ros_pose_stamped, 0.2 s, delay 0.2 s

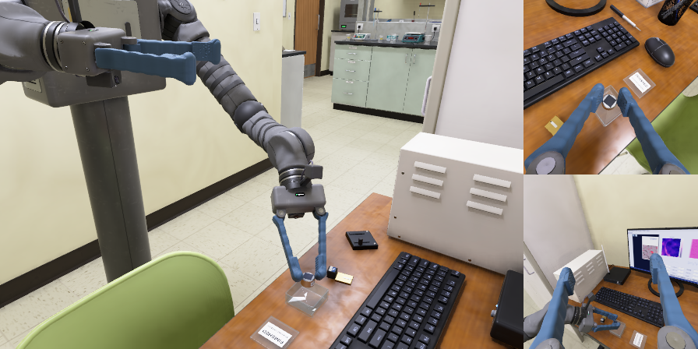R 615 -141 1177, 81 58 -7, 58 -81 -4, 124. L 711 -5 807, 57 -50 -66, -66 -75 0, 24. Camera 998 -458 1232, -60 69 -40, 75 66 0
right_pose: {position: {x: 0.6150, y: -0.1412, z: 1.1766}, orientation: {x: -0.700, y: -0.211, z: -0.645, w: 0.222}}
right_gripper: {position: 0.1240}
left_pose: {position: {x: 0.7107, y: -0.0055, z: 0.8070}, orientation: {x: 0.852, y: -0.320, z: 0.387, w: 0.146}}
left_gripper: {position: 0.0235}

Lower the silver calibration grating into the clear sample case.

right_pose: {position: {x: 0.6150, y: -0.1412, z: 1.1765}, orientation: {x: -0.700, y: -0.211, z: -0.645, w: 0.222}}
left_pose: {position: {x: 0.7128, y: -0.0078, z: 0.7885}, orientation: {x: 0.851, y: -0.324, z: 0.386, w: 0.147}}
left_gripper: {position: 0.0188}
